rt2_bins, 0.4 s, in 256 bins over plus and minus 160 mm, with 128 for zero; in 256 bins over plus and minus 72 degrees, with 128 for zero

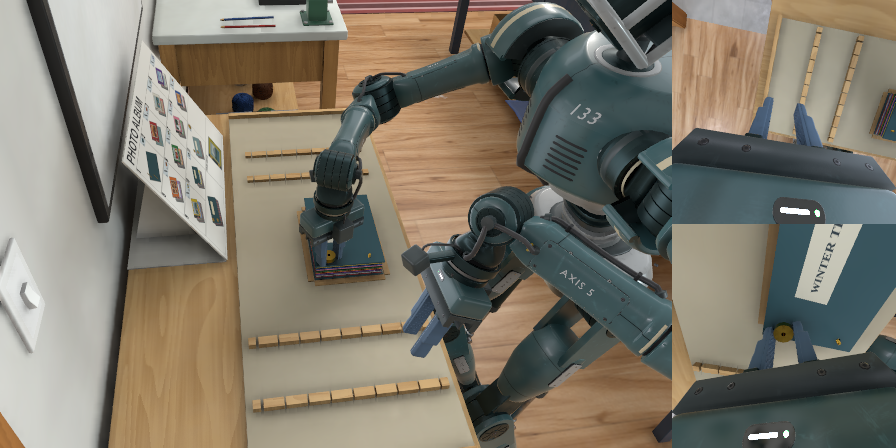R 482 -37 62, 1 0 -100, -93 -36 -1, 26. L 447 283 235, 38 9 -92, -9 -99 -13, 30. Base. Camera 698 691 884, -21 -69 -70, -97 25 5

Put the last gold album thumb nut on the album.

0 128 127 132 128 128 128 172 128 128 128 128 128 128 185 128 128 128
